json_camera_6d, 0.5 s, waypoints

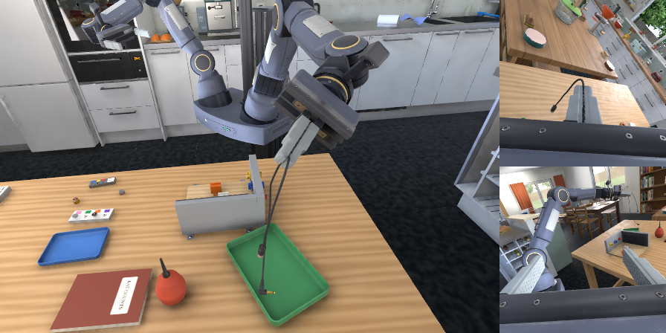R -392 -427 913, 83 35 -44, -56 61 -56, 110. L 48 -13 347, -51 71 -48, -79 -61 -6, 1. Camera 1343, -4 -82 -57
{"right": {"position": [-0.392, -0.427, 0.913], "rotation": [-0.071, -0.710, -0.700, -0.556, 0.611, -0.563], "gripper": 0.110}, "left": {"position": [0.048, -0.013, 0.347], "rotation": [0.338, -0.346, -0.875, -0.789, -0.612, -0.063], "gripper": 0.001}}

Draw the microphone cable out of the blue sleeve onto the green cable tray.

{"right": {"position": [-0.392, -0.427, 0.913], "rotation": [-0.071, -0.711, -0.700, -0.555, 0.611, -0.565], "gripper": 0.110}, "left": {"position": [0.032, 0.012, 0.312], "rotation": [0.429, -0.305, -0.850, -0.755, -0.637, -0.153], "gripper": 0.000}}
